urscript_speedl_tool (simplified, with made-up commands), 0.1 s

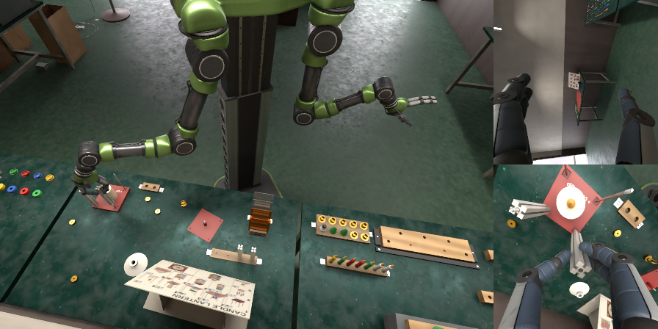R -619 989 550, 4 100 3, 84 -4 53, 12, tips 0 -15 145, 12 13 146, -12 15 146. L 801 765 848, 98 14 -13, -14 99 2, 126, tips 0 75 145, 12 -74 147, -12 -74 147. Base. Camera 1176, 2 81 58, 100 -3 0

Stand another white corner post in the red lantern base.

right: speedl(in_tool([-0.002, 0.003, 0.098, 0.00, 0.00, 0.00]), a=5)
right: rq_move(255)
right: set_thumb([0.000, -0.011, 0.011])
right: set_index([0.000, 0.000, 0.000])
right: set_middle([0.000, 0.000, 0.000])
left: speedl(in_tool([0.000, 0.000, 0.000, 0.00, 0.00, 0.00]), a=5)
left: rq_move(0)
left: set_thumb([0.000, 0.000, 0.000])
left: set_index([0.000, 0.000, 0.000])
left: set_middle([0.000, 0.000, 0.000])
set_base([0.000, 0.000, 0.00])
